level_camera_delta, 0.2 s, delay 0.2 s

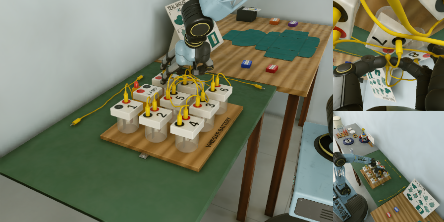R 82 470 1098, -2 84 55, -100 -1 -2, 5, tips 0 -16 158, 30 94 176, 0 12 161, -30 95 176. Base. Camera 598, 0 50 87, 100 0 0

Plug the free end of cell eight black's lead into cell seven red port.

R500502500500500500495t500511493i500502499m500482489r500502499
